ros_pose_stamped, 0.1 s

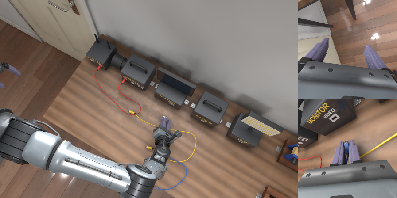R 341 -585 906, 81 15 -57, -14 -89 -44, 14. L 253 206 983, 4 -33 -94, -79 57 -23, 94. Base. Camera 90 -600 2110, 26 11 -96, 36 -93 -1
right_pose: {position: {x: 0.3410, y: -0.5850, z: 0.9055}, orientation: {x: -0.870, y: 0.166, z: -0.432, w: 0.169}}
right_gripper: {position: 0.0140}
left_pose: {position: {x: 0.2527, y: 0.2061, z: 0.9828}, orientation: {x: 0.436, y: -0.884, z: 0.157, w: 0.055}}
left_gripper: {position: 0.0940}
base: {forward: 0.0000, left: 0.0000, turn_left: 0.000}

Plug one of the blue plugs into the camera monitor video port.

right_pose: {position: {x: 0.3402, y: -0.5838, z: 0.9055}, orientation: {x: -0.879, y: 0.138, z: -0.446, w: 0.100}}
left_pose: {position: {x: 0.2526, y: 0.2062, z: 0.9829}, orientation: {x: 0.436, y: -0.884, z: 0.157, w: 0.055}}
base: {forward: -0.0001, left: 0.0002, turn_left: 0.000}
